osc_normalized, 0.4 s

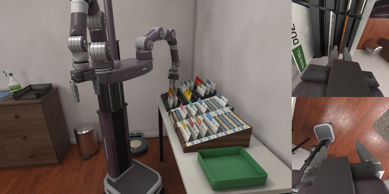R 214 -404 395, 0 0 -100, 0 -100 0, 94. L 41 575 130, -13 -13 -98, -71 -68 18, 20. Base. Camera 910 -799 671, -61 70 -37, 77 64 -5

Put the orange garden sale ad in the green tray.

[0.000, 0.000, 0.000, 0.000, 0.000, 0.000, -1.00, -0.022, -0.026, -0.151, 0.000, 0.000, 0.000, 0.58, 0.000, 0.000, 0.000]
